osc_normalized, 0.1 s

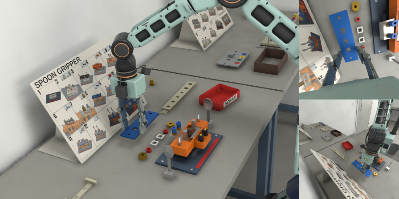R 608 67 75, -1 0 -100, -98 18 1, 55. Base. Camera 122 1139 814, 32 -82 -48, -94 -32 -8

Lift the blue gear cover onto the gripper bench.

[0.005, 0.001, -0.079, 0.000, 0.000, 0.000, 0.33, 0.000, 0.000, 0.000]
